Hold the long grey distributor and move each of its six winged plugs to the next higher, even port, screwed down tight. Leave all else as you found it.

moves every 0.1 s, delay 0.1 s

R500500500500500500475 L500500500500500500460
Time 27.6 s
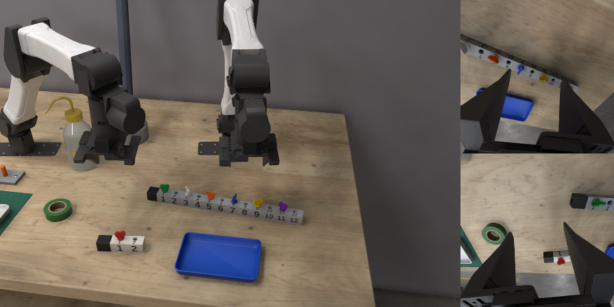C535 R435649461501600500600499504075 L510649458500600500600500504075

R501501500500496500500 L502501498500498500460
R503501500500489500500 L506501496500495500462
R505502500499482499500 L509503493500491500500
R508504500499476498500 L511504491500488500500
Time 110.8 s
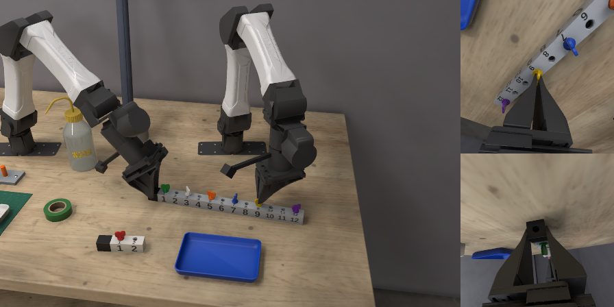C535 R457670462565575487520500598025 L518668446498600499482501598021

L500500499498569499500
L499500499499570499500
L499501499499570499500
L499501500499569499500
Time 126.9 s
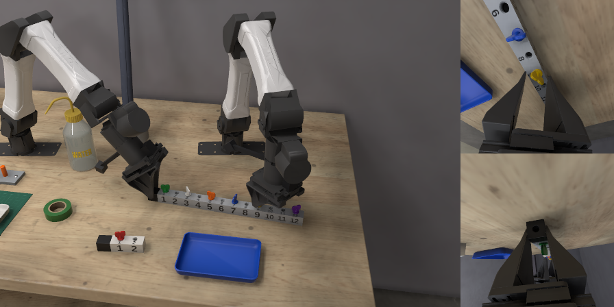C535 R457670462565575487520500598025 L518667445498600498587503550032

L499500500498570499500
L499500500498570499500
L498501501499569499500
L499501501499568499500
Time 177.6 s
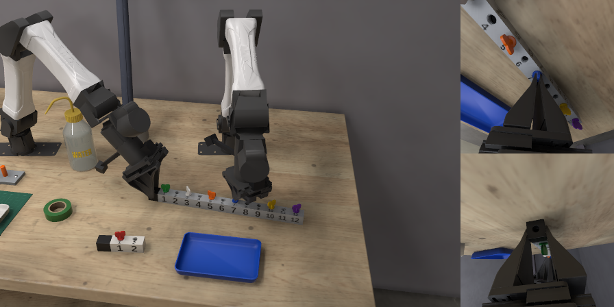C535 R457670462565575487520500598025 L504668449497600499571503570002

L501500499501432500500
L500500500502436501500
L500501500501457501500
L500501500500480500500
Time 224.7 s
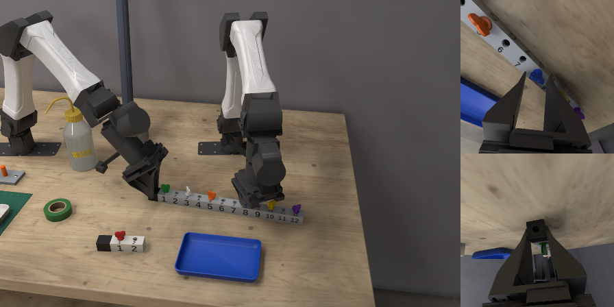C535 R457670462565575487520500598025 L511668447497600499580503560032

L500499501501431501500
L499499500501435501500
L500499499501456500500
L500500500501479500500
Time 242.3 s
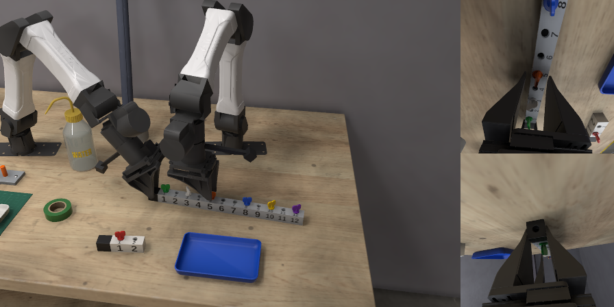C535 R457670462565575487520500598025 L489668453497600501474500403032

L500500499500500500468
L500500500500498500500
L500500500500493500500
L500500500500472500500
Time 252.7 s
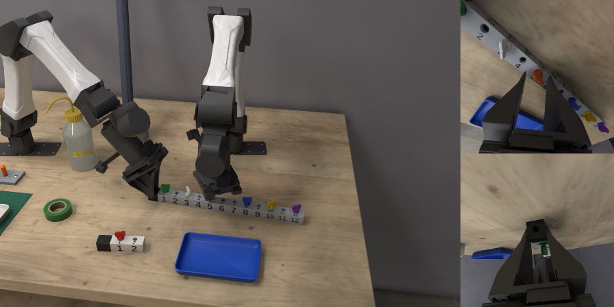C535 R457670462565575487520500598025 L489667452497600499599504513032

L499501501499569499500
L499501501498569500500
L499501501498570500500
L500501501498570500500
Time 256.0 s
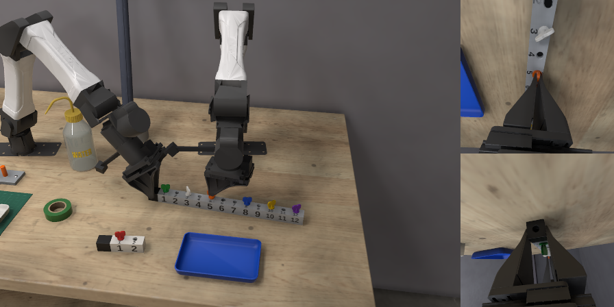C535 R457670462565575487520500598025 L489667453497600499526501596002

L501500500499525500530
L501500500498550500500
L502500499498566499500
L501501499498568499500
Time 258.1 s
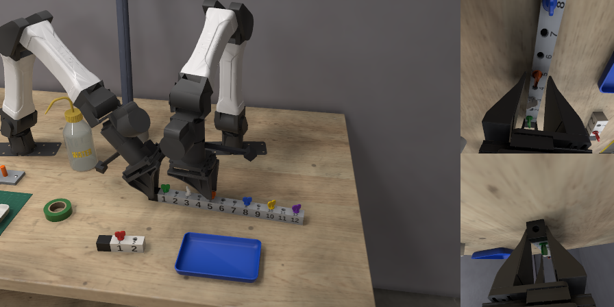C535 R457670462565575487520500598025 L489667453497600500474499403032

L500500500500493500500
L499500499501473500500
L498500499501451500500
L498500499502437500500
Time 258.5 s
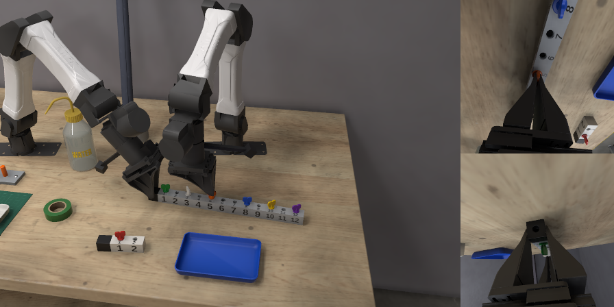C535 R457670462565575487520500598025 L489667453497600500505500400002

L498500499502432500500
L498500498502431500500
L498500498501431500500
L499500498501432501500
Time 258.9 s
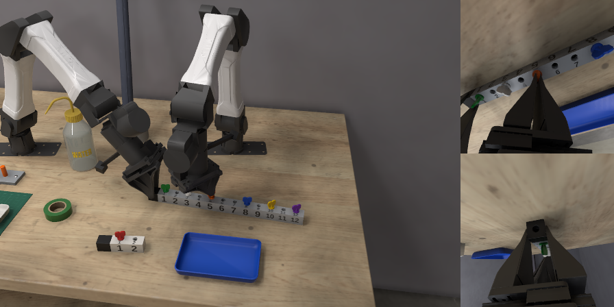C535 R457670462565575487520500598025 L489667453498600500580502441002

L500500498501432501500
L500500498501431500500
L501500498501431500500
L501500498501431500500
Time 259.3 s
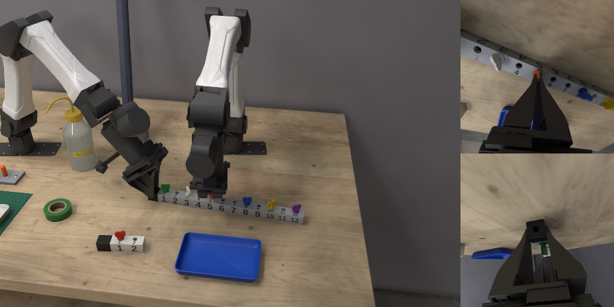C535 R457670462565575487520500598025 L489667453497600500597503525002

L501500498502432500500
L500500499502431500500
L500501499501436500500
L500501499500456500500
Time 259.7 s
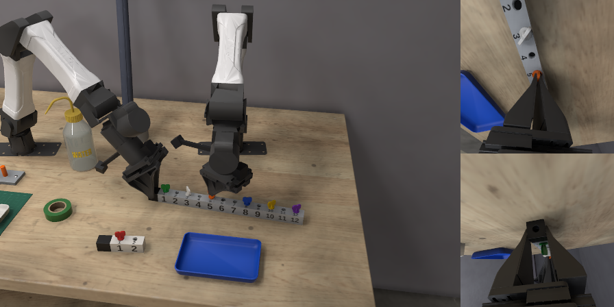C535 R457670462565575487520500598025 L489667453497600500552502585002

L501501499500479500500
hold
L500501500
L500501500500504500530
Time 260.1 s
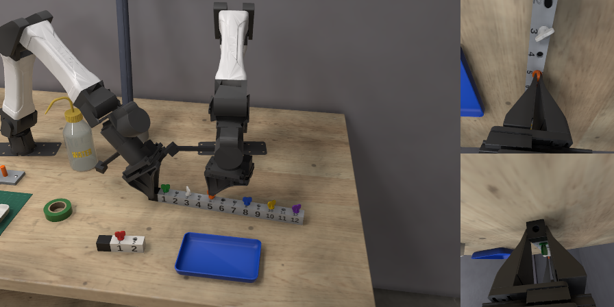C535 R457670462565575487520500598025 L489667453497600499527502596002

L501501499499524500500
L501501498498548500500
L500500499498563499500
L500500500498568499500
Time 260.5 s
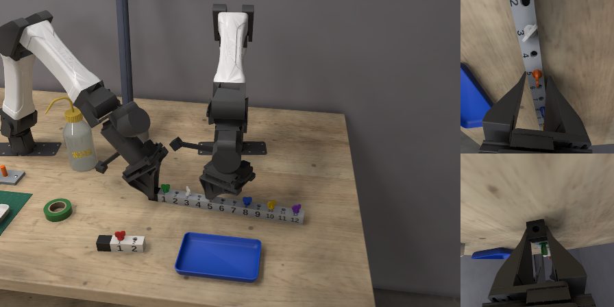C535 R457670462565575487520500598025 L489667452497600499569503572032

L499500500498569500500
L499501500498570500500
L499501500498570500500
L499501500498569499500
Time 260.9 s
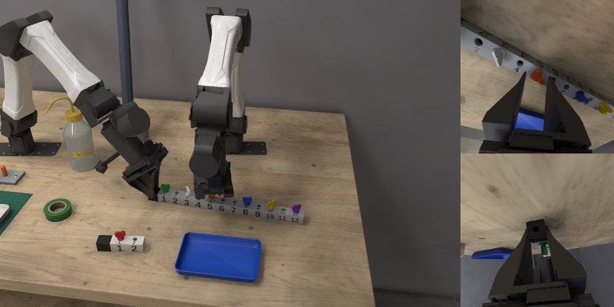C535 R457670462565575487520500598025 L489667453497600499600503491032

L499501501498569499500
L499500501499570499500
L499500501499570500500
L500500501498569500500
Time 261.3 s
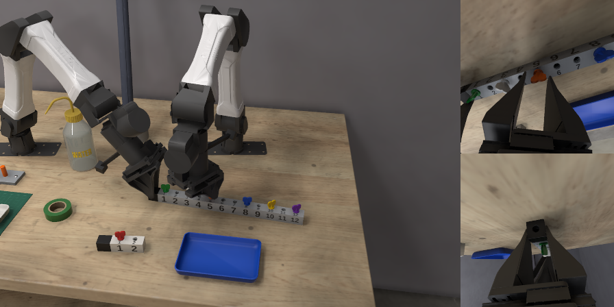C535 R457670462565575487520500598025 L489667453497600500564502423032

L501500501498569500500
L501500501498566500500
L500500500499545500500
L500500500499521500500
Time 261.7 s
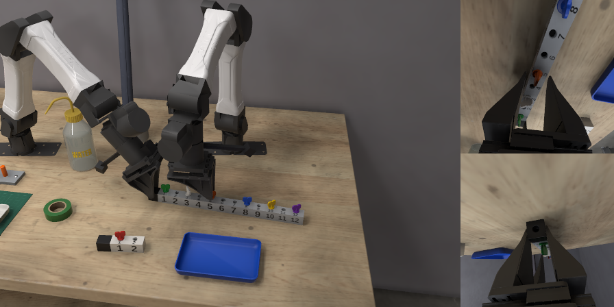C535 R457670462565575487520500598025 L489667453497600501478500402032

hold
hold
L500500500500500500468
hold
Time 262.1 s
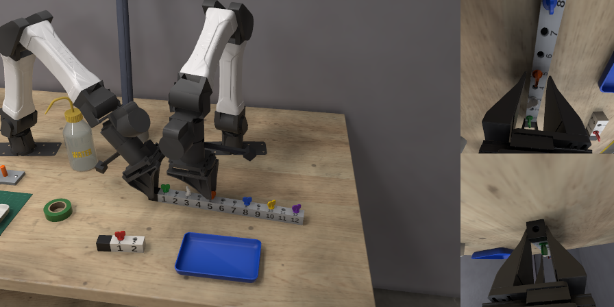C535 R457670462565575487520500598025 L489667453497600500474499403032

hold
hold
hold
hold
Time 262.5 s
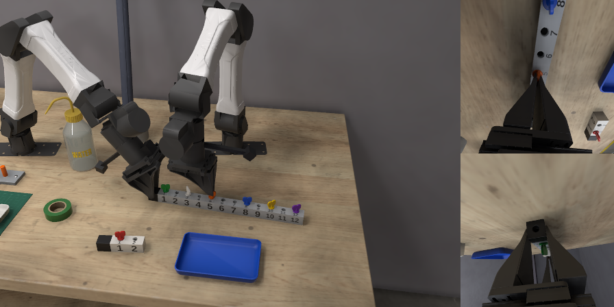C535 R457670462565575487520500598025 L489667453497600500474499403002

L500500500500488500500
L499500499501465500500
L498500499502446500500
L498499499502437500500
L499499498501434500500
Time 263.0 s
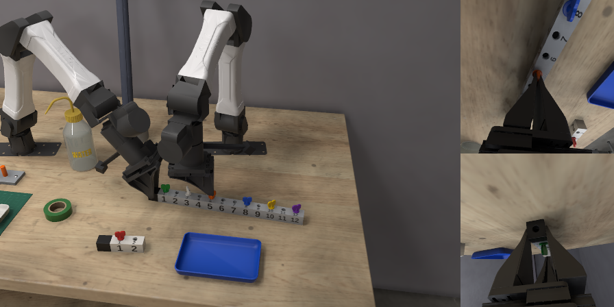C535 R457670462565575487520500598025 L489667453497600501520501402002

L499499498501434500500
L500499498501434500500
L500499498501434501500
L500499498501434501500
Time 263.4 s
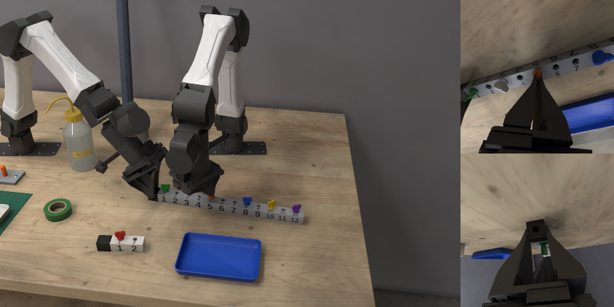C535 R457670462565575487520500598025 L489667453497600500587502450002

L501499498502435500500
L502499498502435500500
L502499498501435500500
L502500499501434500500
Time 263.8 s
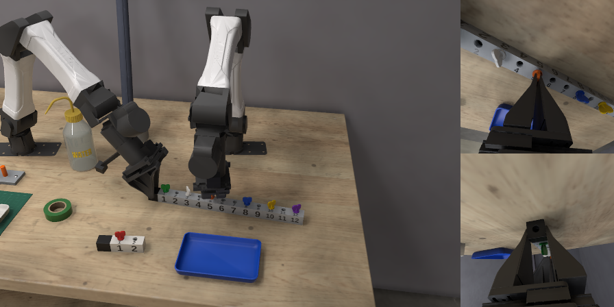C535 R457670462565575487520500598025 L489667452497600500595503532002

L501500499501434500500
L501499500502434500500
L500499500502435500500
L500499500501448500500
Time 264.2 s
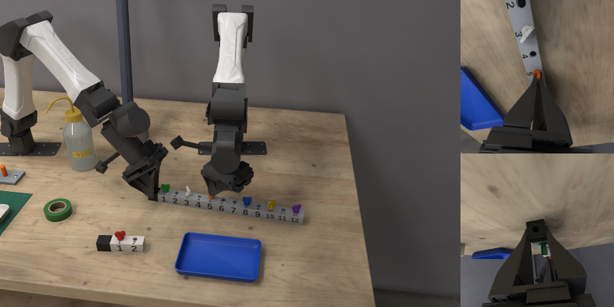C535 R457670462565575487520500598025 L489667452497600500538502592002

L501500500500470500500
L501500500500489500500
hold
L500500500
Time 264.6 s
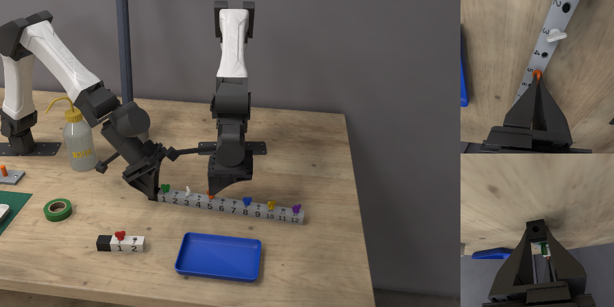C535 R457670462565575487520500598025 L490666452497600499503501600002

L500499500
L500496499
L501494499
L503493499
L508495498
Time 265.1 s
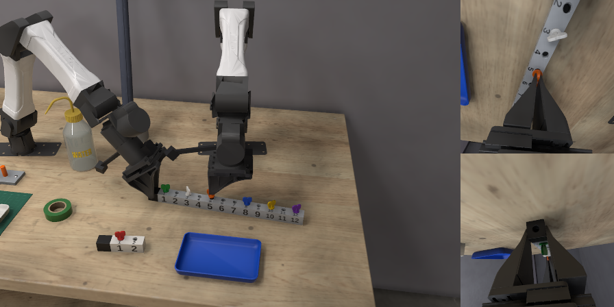C535 R457670462565575487520500598025 L490665452497600499502501600002

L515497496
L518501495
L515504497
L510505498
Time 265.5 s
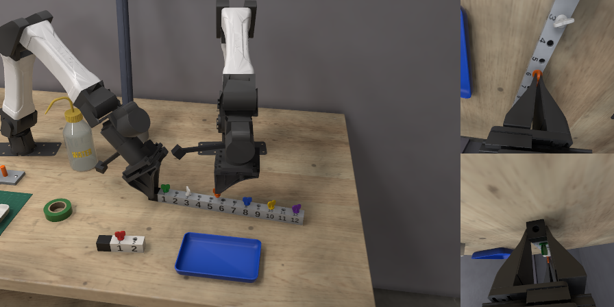C535 R457670462565575487520500598025 L495665451497600499502501600002

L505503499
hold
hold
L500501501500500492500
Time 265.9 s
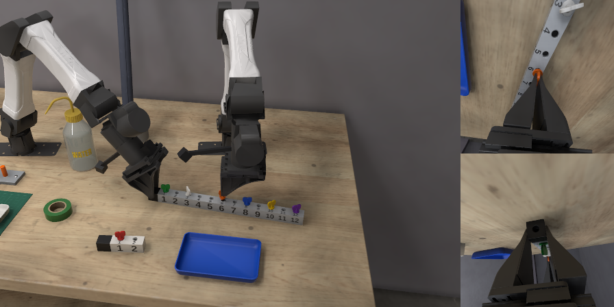C535 R457670462565575487520500598025 L497665451497600499502501600002

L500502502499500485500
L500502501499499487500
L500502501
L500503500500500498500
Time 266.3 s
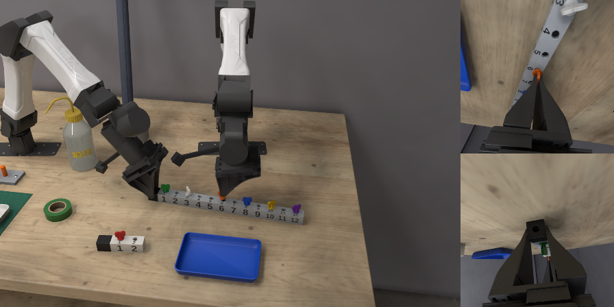C535 R457670462565575487520500598025 L497666451511599499502501600002

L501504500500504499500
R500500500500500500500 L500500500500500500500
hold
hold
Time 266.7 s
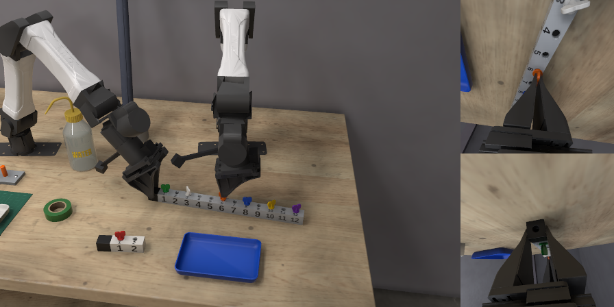C535 R457670462565575487520500598025 L497667451512599499503501600002

hold
hold
L500499499500500500530
hold
hold
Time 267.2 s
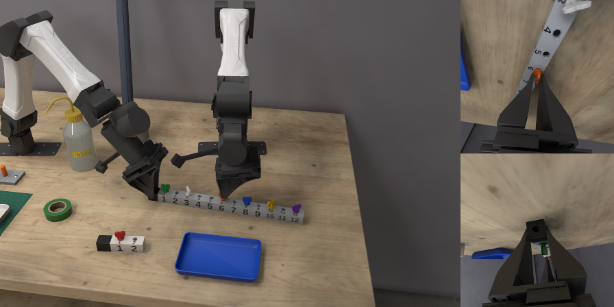C535 R457670462565575487520500598025 L497666451512599499503501600023

hold
hold
L500500500500500505500
L499500500500500513500
L498500500500500514500
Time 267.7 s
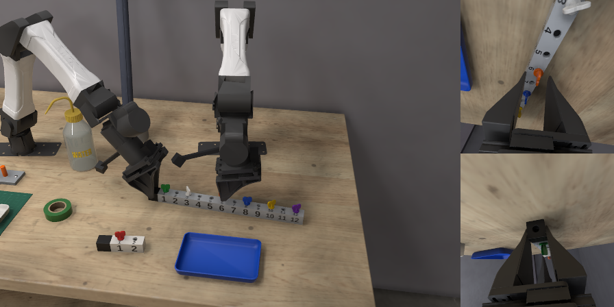C535 R457670462565575487520500598025 L497666451505600498502501600032

L499500500500500509500
hold
hold
L500500501500502500468
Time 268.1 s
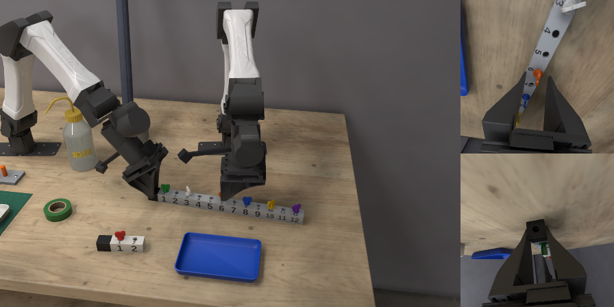C535 R457670462565575487520500598025 L497666451498600498502502600032

L500500501500508500500
L500501500500528500500
L501501499499549500500
L501501499498563499500
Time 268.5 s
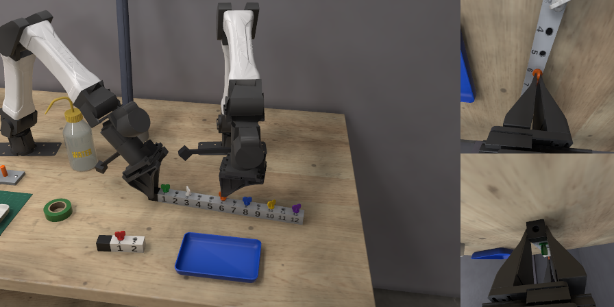C535 R457670462565575487520500598025 L497666451497600499533502594002

L500501499498568499500
L500501499498568499500
L499501499498568499500
L499501499498569499500
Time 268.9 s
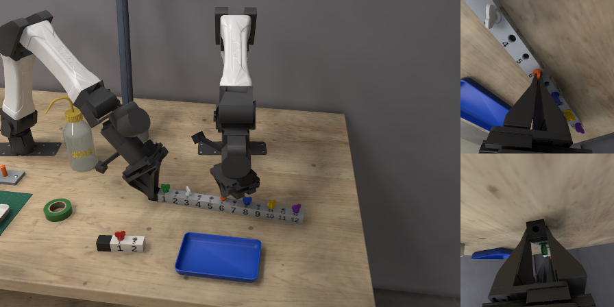C535 R457670462565575487520500598025 L496667451497600499594503535002

L499501499498569499500
L498501499498569499500
L498501499498569499500
L498501500498568500500
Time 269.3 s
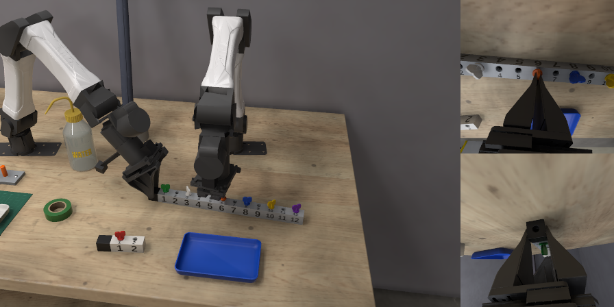C535 R457670462565575487520500598025 L496667451498600500586502449002

L498501500498568500500
L499501501498568500500
L500501501498565500500
L501501500499544500500
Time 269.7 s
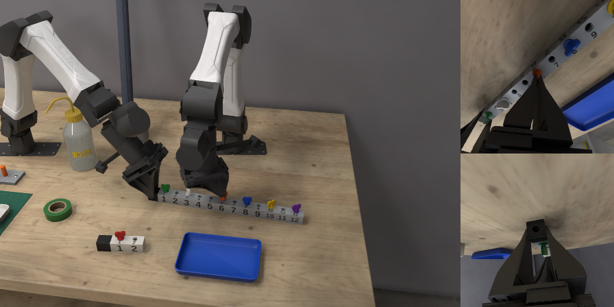C535 R457670462565575487520500598025 L496667452497600500516500401002

L500501500500521500500
hold
hold
L500501499500475500530
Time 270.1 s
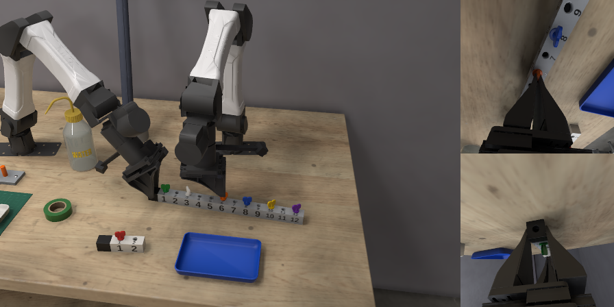C535 R457670462565575487520500598025 L496667452497600500498500400002

L499500498501451500500
L499500498501435500500
L500499498501432500500
L501500499502431500500
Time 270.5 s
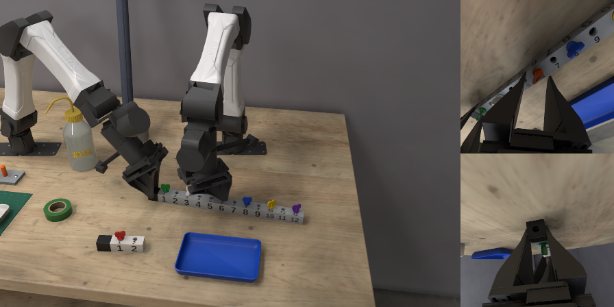C535 R457670462565575487520500598025 L496667451497600499565501424032

L501500498502430501500
L501500499502430501500
L501499499501430500500
L502499499502431500500
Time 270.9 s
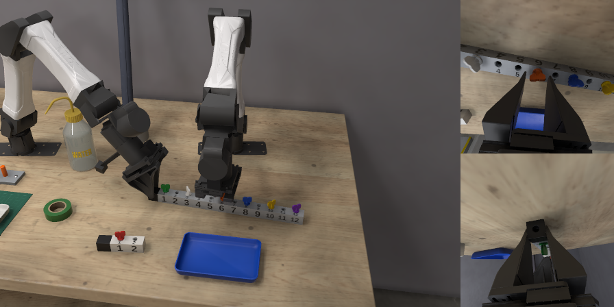C535 R457670462565575487520500598025 L496667451497600499600503504032

L502499500502431501500
L501500500501430501500
L500500501501430501500
L499500501502431501500
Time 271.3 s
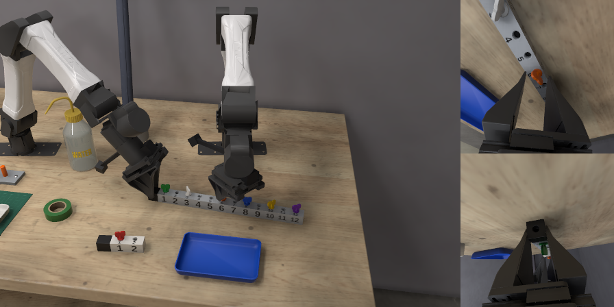C535 R457670462565575487520500598025 L497667451497600499560503580032

L499500501502435501500
L499500500501456500500
L500500500500479500500
hold
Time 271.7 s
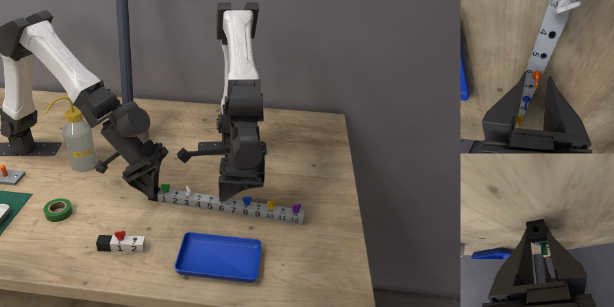C535 R457670462565575487520500598025 L496667451498600499504501600032

L500500500
L500499500500500500468
L500499499500502500500
L500499499500508500500
L501500499499527499500
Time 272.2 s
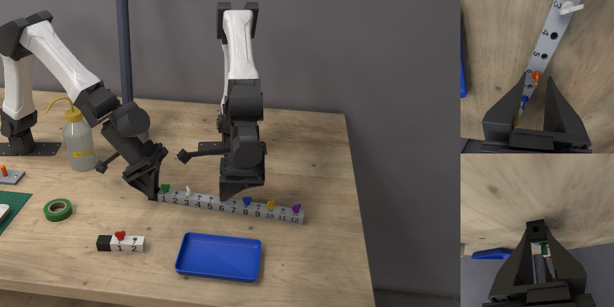C535 R457670462565575487520500598025 L496667451497600499503501600032

L502501499499549499500
L502501499498563499500
L501501500498568499500
L501501500498569499500
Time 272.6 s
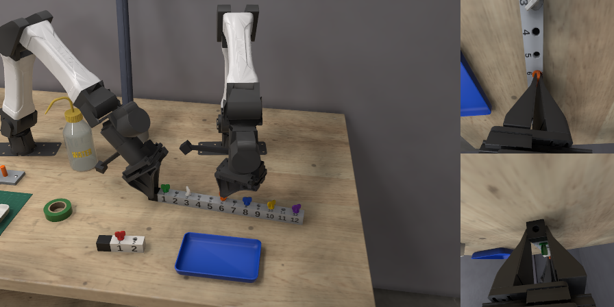C535 R457670462565575487520500598025 L496667451497600499561503579002

L501501499498570499500
L501501499498569499500
L501501499498568499500
L500501499498568499500
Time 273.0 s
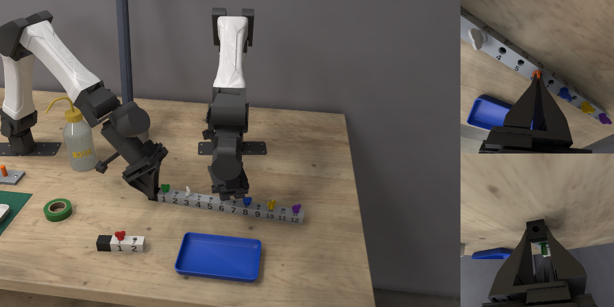C535 R457670462565575487520500598025 L496667451497600499600503502002

L499501499498569499500
L499501499498568499500
L500501499498568500500
L500500499498569500500
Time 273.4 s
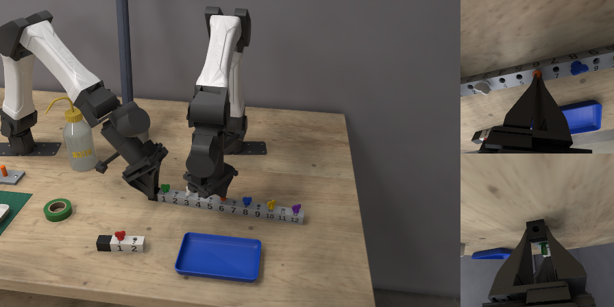C535 R457670462565575487520500598025 L496667451498600500565502424002

L501500499498565500500
L501500499498544500500
hold
L501500499499505499500
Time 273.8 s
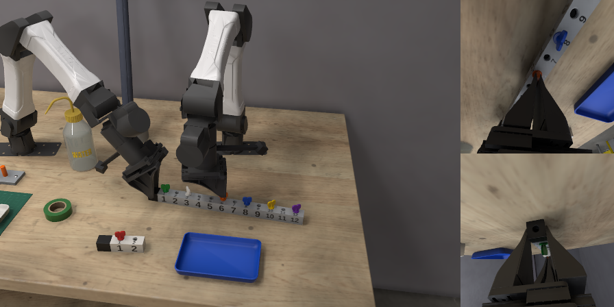C535 R457670462565575487520500598025 L496667451497600500501500400002

hold
L501500499499497499530
L500500499500476500500
L499499499501452500500
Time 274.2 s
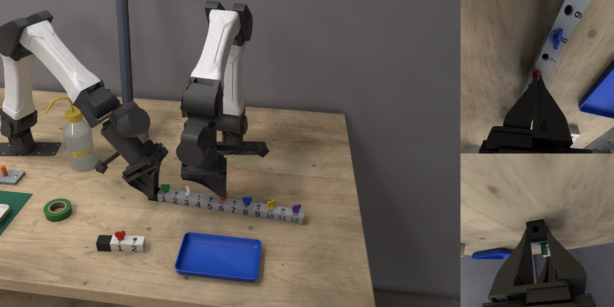C535 R457670462565575487520500598025 L496667451497600500502500400023

L499499499501436500500
L500499499502432500500
L500500499502431500500
L500500499502430500500
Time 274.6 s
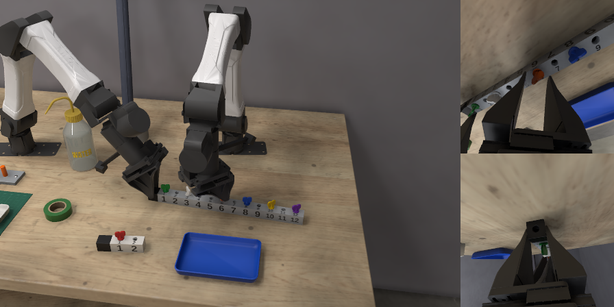C535 R457670462565575487520500598025 L496667451497600499573502432032

L501500499502431500500
L502499499501430501500
L502499499501431501500
L502499499502431501500
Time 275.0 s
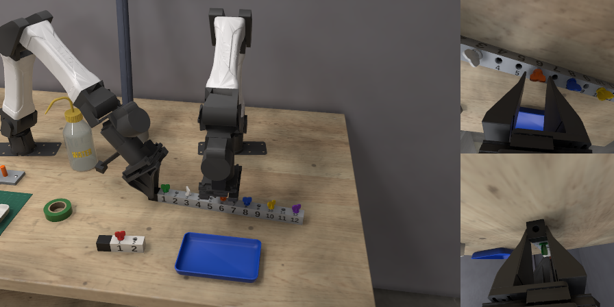C535 R457670462565575487520500598025 L496667451497600499599503515032

L501500499502431501500
L501500500502431501500
L500500501502430501500
L499499501501435501500
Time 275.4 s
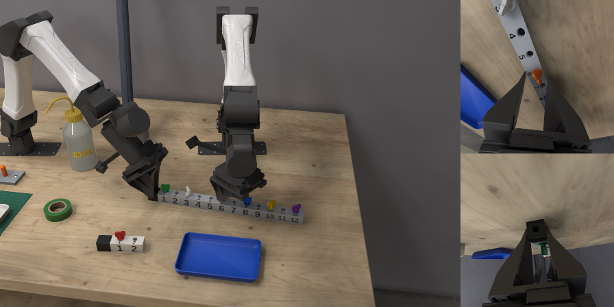C535 R457670462565575487520500598025 L497667451497600499550502587032

L499499500501456500500
L500500500500479500500
L500500499500494500500
L500500500
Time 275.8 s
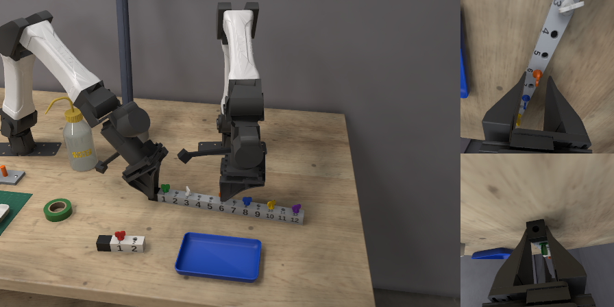C535 R457670462565575487520500598025 L497667451498600499502502600032

L501500500500500500468
L500500500500502500500
L499500500500508500500
L500500499499528500500
